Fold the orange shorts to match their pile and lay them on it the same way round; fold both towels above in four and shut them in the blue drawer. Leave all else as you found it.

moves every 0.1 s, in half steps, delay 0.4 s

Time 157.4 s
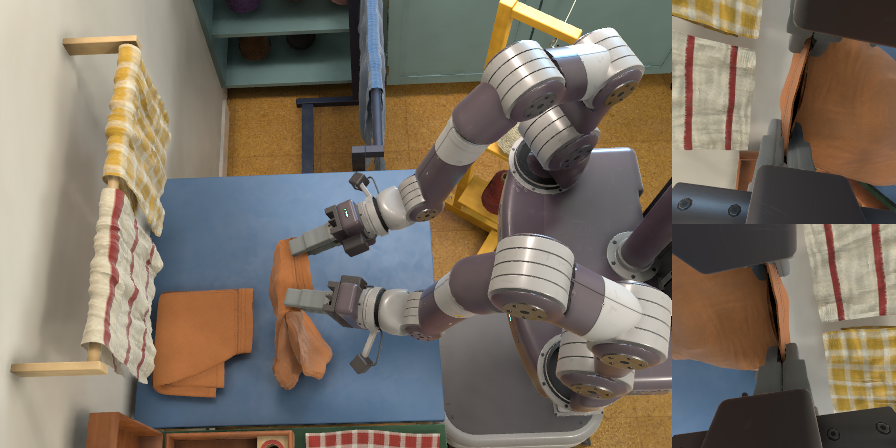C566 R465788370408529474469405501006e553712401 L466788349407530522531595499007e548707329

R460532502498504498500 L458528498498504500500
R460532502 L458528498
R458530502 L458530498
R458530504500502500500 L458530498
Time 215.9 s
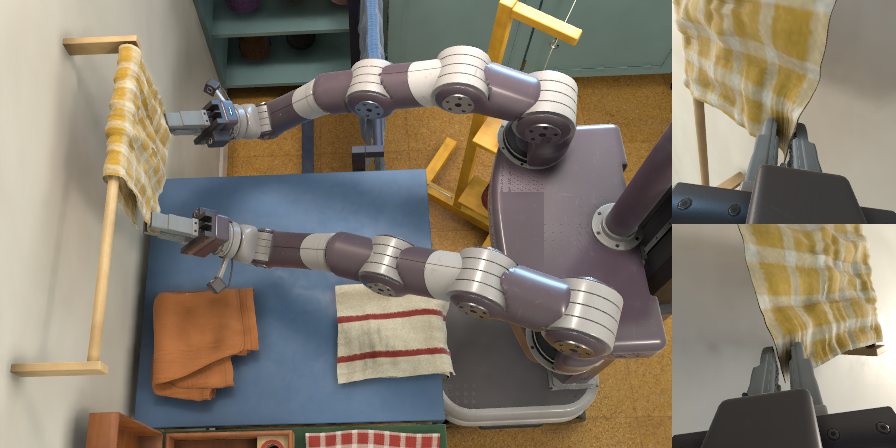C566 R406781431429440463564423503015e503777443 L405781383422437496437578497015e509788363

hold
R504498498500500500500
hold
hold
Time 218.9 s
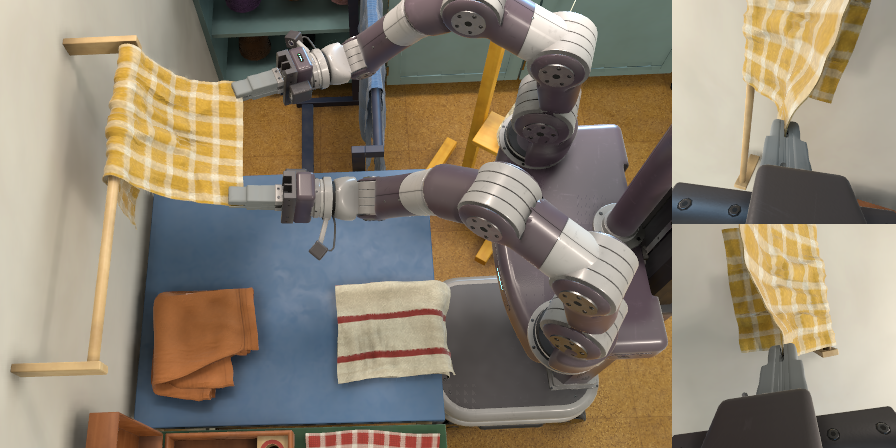C566 R444759432408488462512401501002e540718441 L446759383401487496487599500002e543721360

R526474500501500488500 L528474499501500488500
R522480498501500492500 L522480498501500490500
R514488499500500496500 L514488499
hold
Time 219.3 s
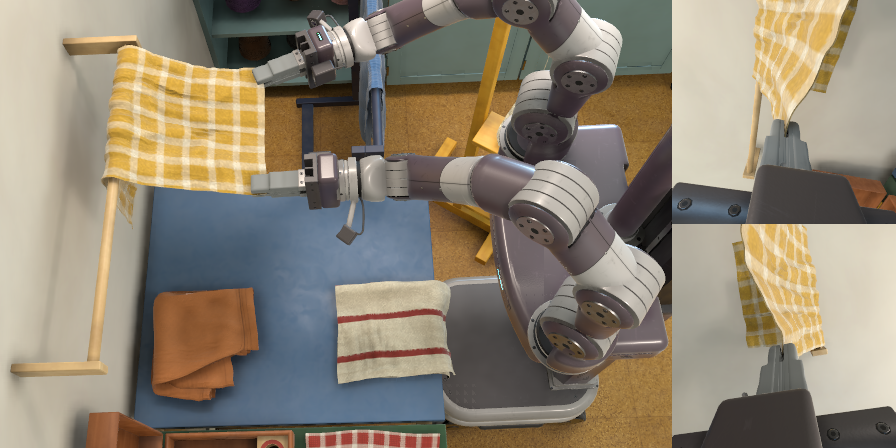C566 R454750433408502462498400500002e557707437 L456750383400501496501600500002e557710354

R500498498
hold
hold
hold
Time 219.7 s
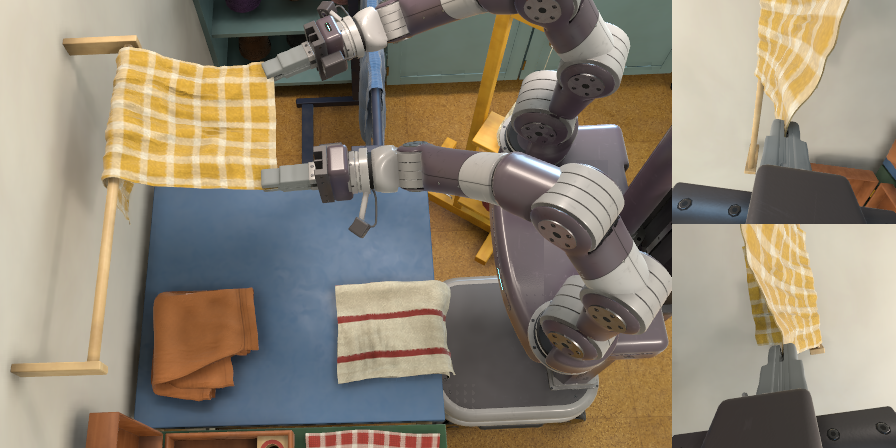C566 R458747433408506462493400500002e564704435 L460747383400507496507600501002e563706350

hold
R502498500 B499502497
B494507488
B487516475
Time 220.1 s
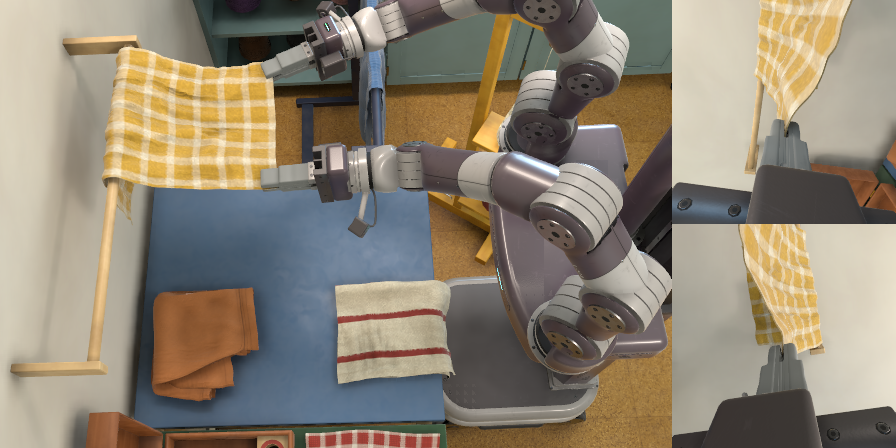C566 R457747432408506462493400500002e564704435 L460747384400507496507600501002e563706350

B480526461
B474535448
B470541438
B467546431
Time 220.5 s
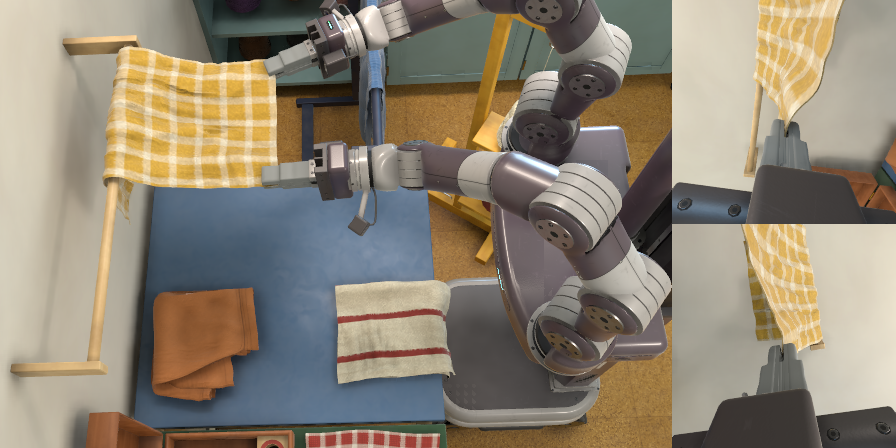C566 R459747435407507464493400500002e566704435 L460747386400507498507600500002e563706350

B465548427
B465549425
B466548427
B468545432
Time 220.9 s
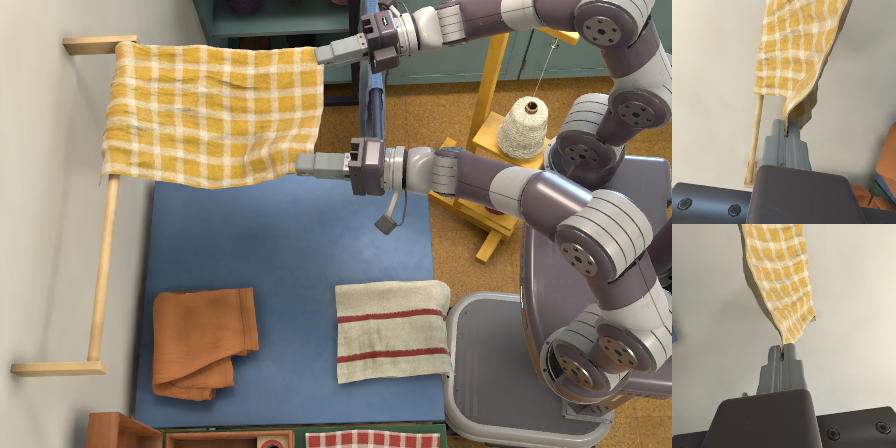C566 R482746439402506480494400501002e584704424 L475746391401507514507600499002e570706340

B471540439
B475533450
B481525462
B488516476
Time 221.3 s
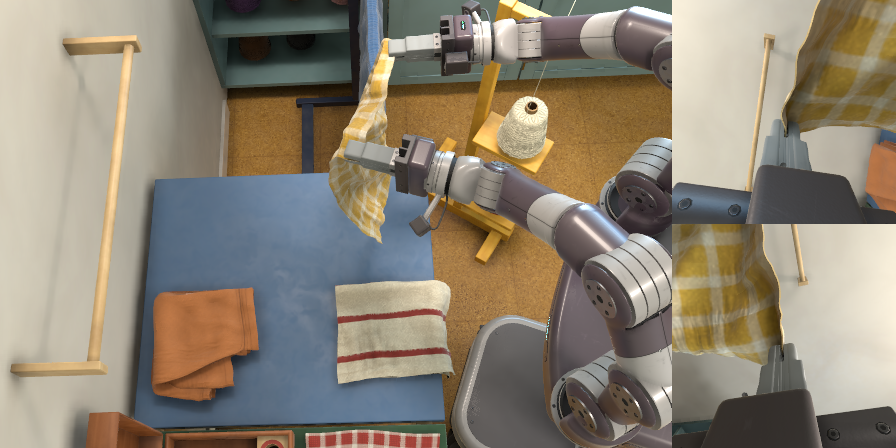C566 R512746442400506501494400502002e608704405 L495747396407507535506600498002e576706327

B495506489
hold
hold
hold
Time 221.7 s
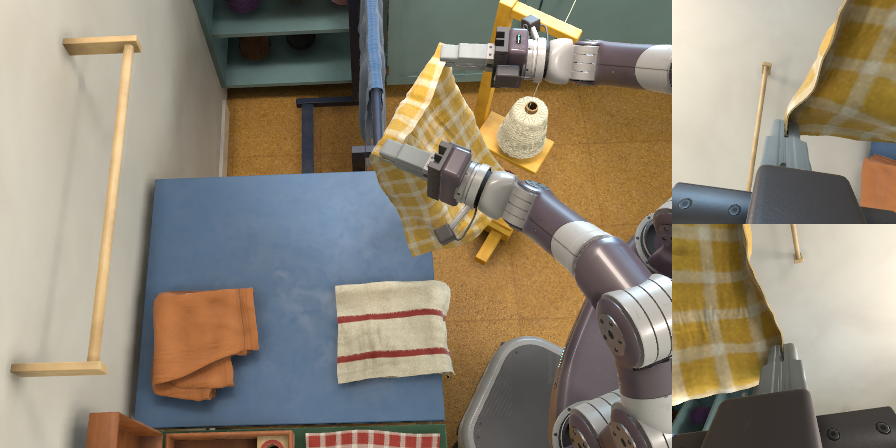C566 R531746439401506515494400503002e622704388 L507746396413506548506600497002e578706316

hold
hold
hold
hold
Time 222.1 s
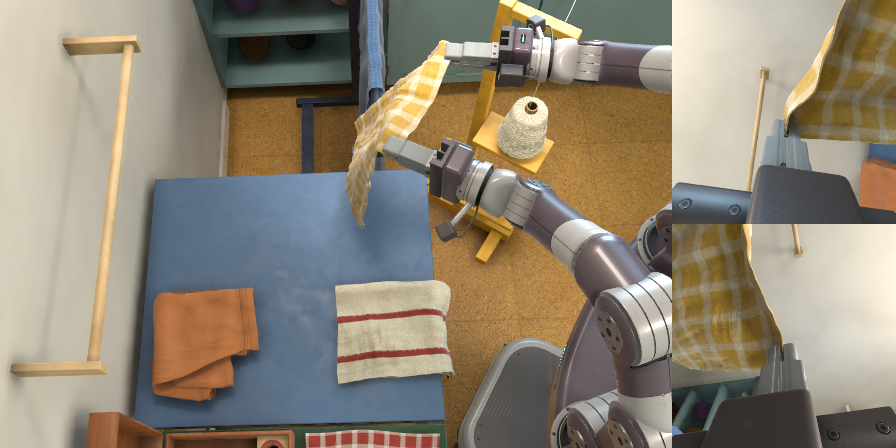C566 R531747441402506516494400504002e624704386 L508747398413507549506600497002e578706315

hold
R501498490500504500500 L495498494500504500500
R504500480500508498500 L491500489500508498500
R506500473498510498500e514488475 L489500485498512498500
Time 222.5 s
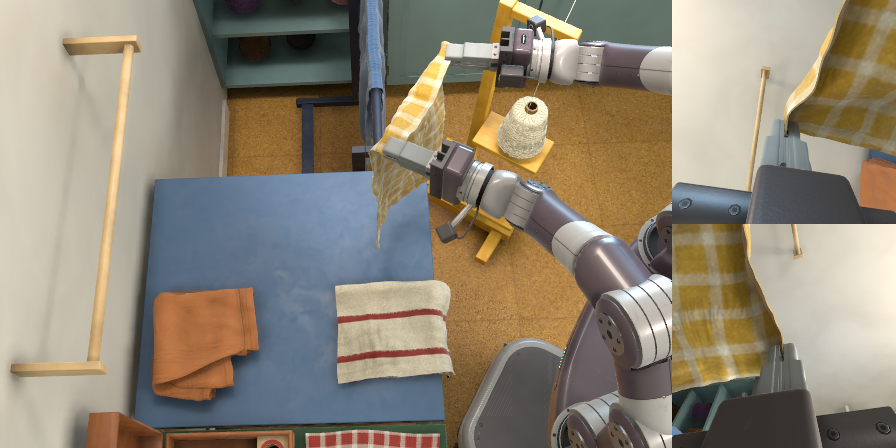C566 R532747440402506516494400503002e624704386 L508747397413507549506600497002e578706315

R507500469498512498500 L488500483498514498500
R507500465498516496500e511494485 L484502483498516498500e496488480
R509502461498518496500e525484468 L482502482498518496500e494486478
R510504455498522496500 L478502480496522496500e494488474
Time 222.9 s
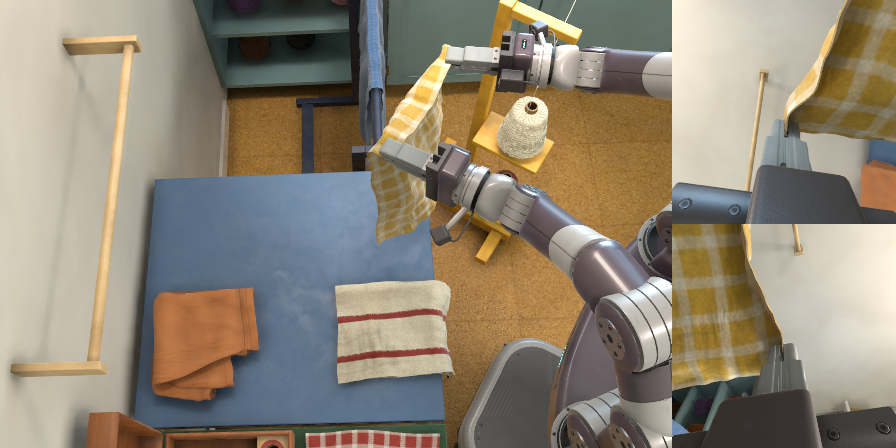C566 R532747438402507520494400504002e625704384 L506747396415507552507600496002e578706313

R509504447498526496500 L476502476496526496500e492492475
R509504443495528494500 L476504474496528496500
R509506439495530494500e517494492 L476508476495532494500e481490488
R506508437495534494500e507490505 L476510478493534495500e486494497
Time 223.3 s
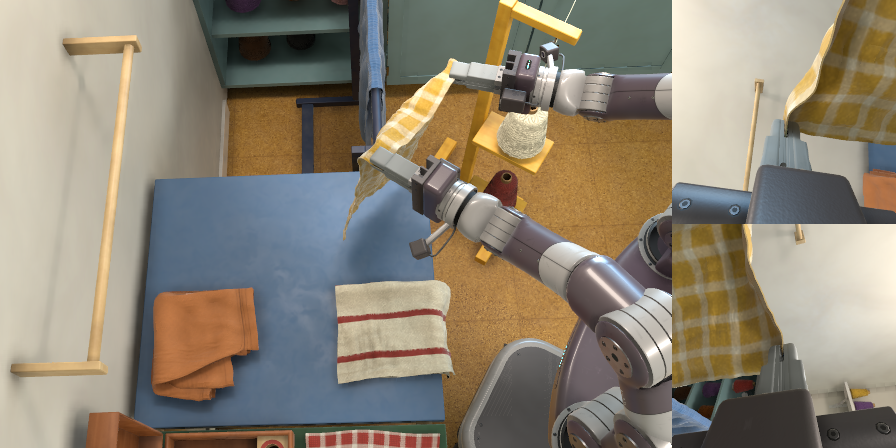C566 R534747431406509532493400507002e629701378 L503748393423510562508599493002e577703309

R506512435493536495500e497496506 L476510482493536495500e466498497
R504514435493536495500 L476512484493536495500
R502512436493536495500 L481516486491538495500
R498512438491536495500 L483514487492536497500
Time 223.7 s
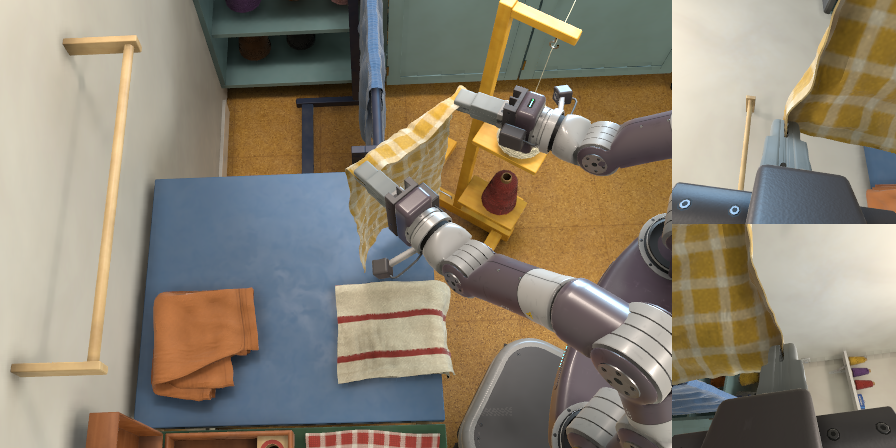C566 R535748418415513551492401511002e636698374 L497749387438515577509599488002e574702305

R499512440492534497500 L485514487492534497500
R499510446494530499500 L489514489492530497500
R500508454494528501500 L491512493492526499500
R500508460494526501500 L493510495494524499500
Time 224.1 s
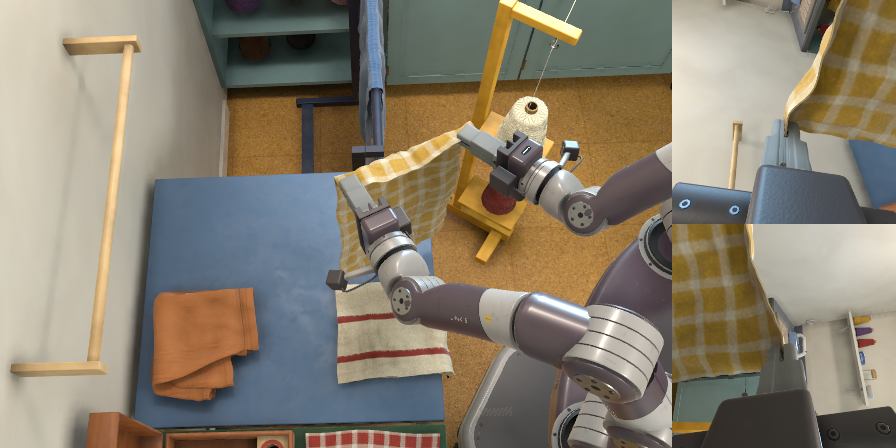C566 R536752403431520570492402519002e630697375 L491751384460521589508598481002e566702304

R499508466496522500500 L496508496494522499500
R499506472496518500500 L496508498496516500500
R500504478496514500500 L498506498496514500500
R502504482496512500500 L500504498496512500500
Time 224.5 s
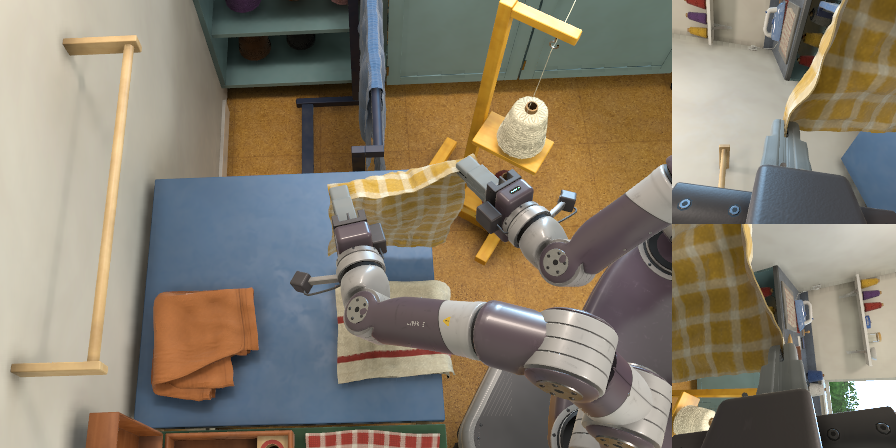C566 R536755392448525581494404526002e617699368 L488754382480527594505596474002e556704305

R503504484498510500500 L502502500496510500500
L502502500
R502500498
hold
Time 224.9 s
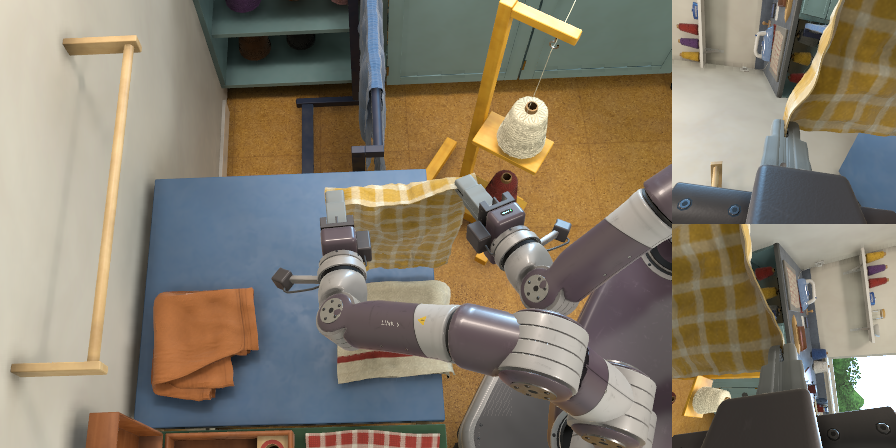C566 R535756386458528586497405530002e610701363 L487756381492530595502595470002e549707306

L504498502500500500500
hold
hold
hold
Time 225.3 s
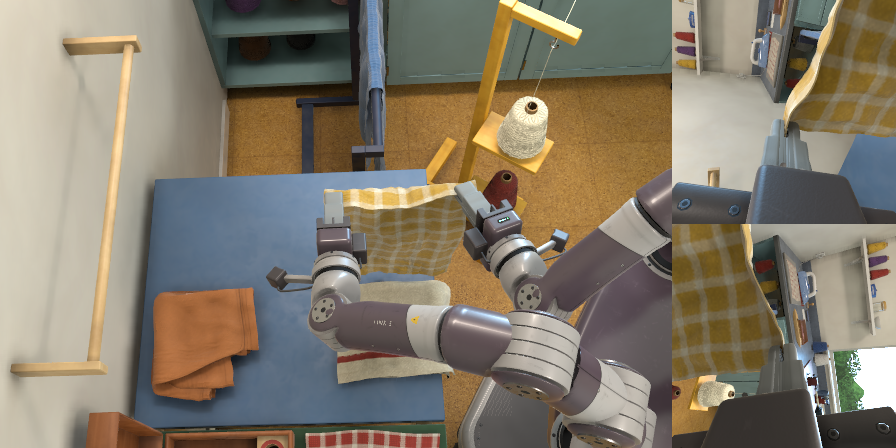C566 R535757384461529588498405530002e607702361 L486757381495531595501595469002e547708306

hold
R504498502 L504498504
R504498504 L505496506
R505498506 L505496506
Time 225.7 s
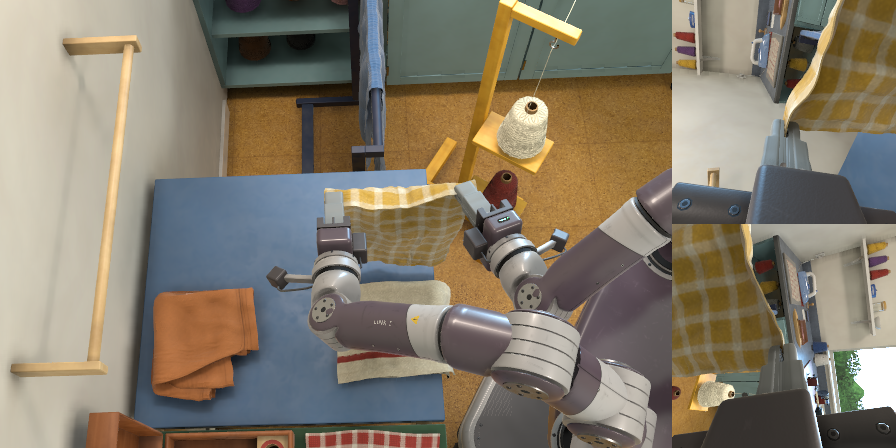C566 R535757384461529588498405530002e607702361 L486757381496531595501595469002e547708306

hold
hold
hold
hold
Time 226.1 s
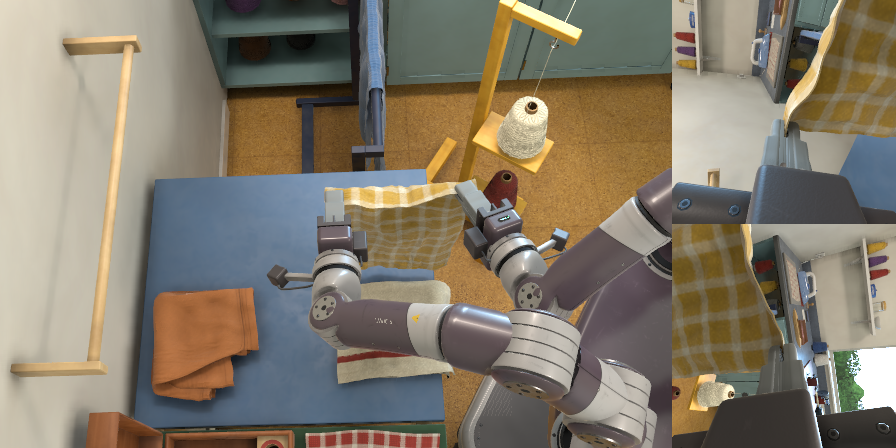C566 R535757384461529588498405530002e607702361 L487757382496531595501595469002e547708306

hold
hold
hold
hold
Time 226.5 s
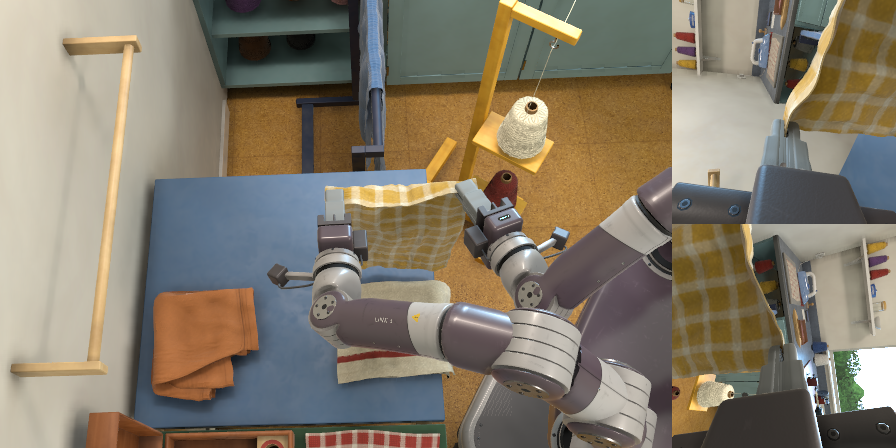C566 R536757384461529588498405530002e608702361 L487757382495531595501595469002e547708306

hold
hold
hold
hold
